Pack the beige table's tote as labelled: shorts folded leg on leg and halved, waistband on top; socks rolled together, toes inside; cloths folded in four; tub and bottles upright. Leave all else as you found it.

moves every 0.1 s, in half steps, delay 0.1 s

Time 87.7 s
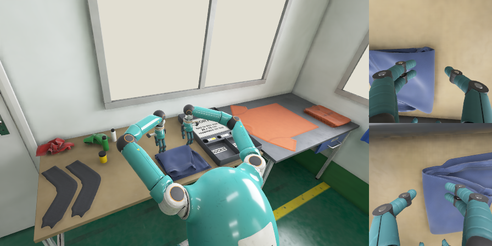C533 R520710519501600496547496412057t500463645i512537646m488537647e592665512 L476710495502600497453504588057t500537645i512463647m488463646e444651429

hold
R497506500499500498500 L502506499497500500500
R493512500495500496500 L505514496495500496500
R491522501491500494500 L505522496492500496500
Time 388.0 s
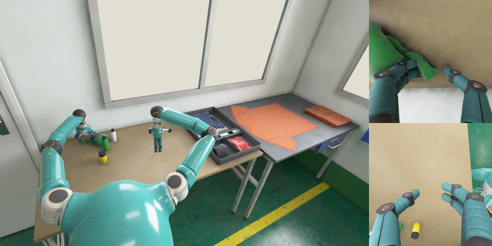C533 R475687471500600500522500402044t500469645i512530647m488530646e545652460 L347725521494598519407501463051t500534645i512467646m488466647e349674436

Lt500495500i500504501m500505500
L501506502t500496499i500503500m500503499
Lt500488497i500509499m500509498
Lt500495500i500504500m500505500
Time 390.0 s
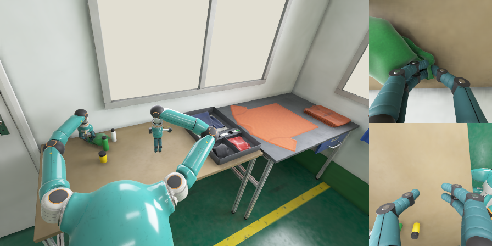C533 R475687471500600500522500402044t500469645i512530647m488530646e545652460 L350725522494598518407501463001t500509646i512489646m488491647e351674437

Lt500493499m500507499
Lt500498499i500499500
Lt500495498i500501500m500504499
Lt500485493i500509497m500511495
Lt500476487i500515494m500517491
Lt500472484i500519492m500521489
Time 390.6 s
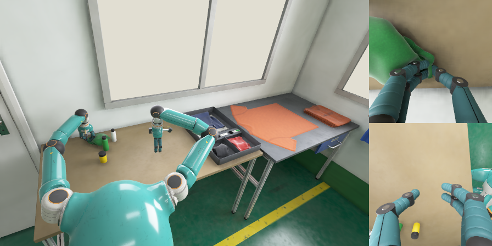C533 R475687471500600500522500402044t500469645i512530647m488530646e545652460 L350725522493598519407501463000t500506647i512491646m488493647e351674437

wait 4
L499492498
L498480497
L497460492504500502500t500474484
L497446490508502504500
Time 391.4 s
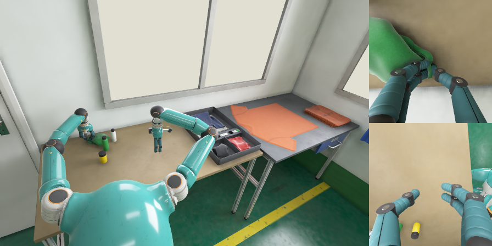C533 R475687471500600499522499402044t500469645i512530647m488530646e545652460 L349722522493598518407500463000t500506646i512491646m488493647e349671436

L495440484511502505500
L496442481515502507500
L493444478516504505500
L492444476516504505500
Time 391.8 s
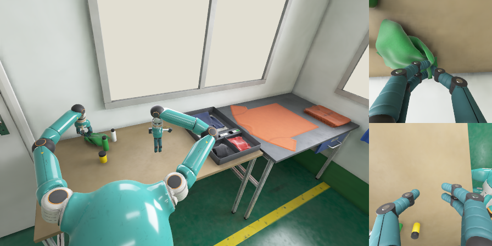C533 R475687471500600500522500402044t500469645i512530647m488530646e545652460 L348709518489595528406500465000t500505646i512492646m488493647e339666428

L493442478515502507500
L496444478515502507500
L496444478514502505500
L495442479515502504500
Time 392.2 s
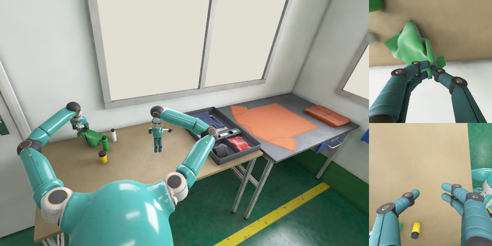C533 R475687471500600499522499402044t500469645i512530647m488530646e545652460 L347696513485591540406499467000t500505646i512492646m488493647e333661420

L496442481515502504500
L496444481514502505500
L496444481515502507500
L497442480516502505500
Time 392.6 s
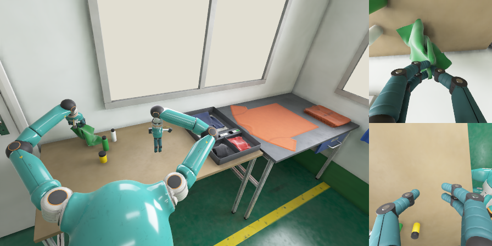C533 R475687471500600499522499402044t500469645i512530647m488530646e545652460 L346683509483585550405500468000t500505646i512492646m488493647e328657413

L497444480515502504500
L497444480514502505500
L498444477514502505500
L498444477514502505500e489480468
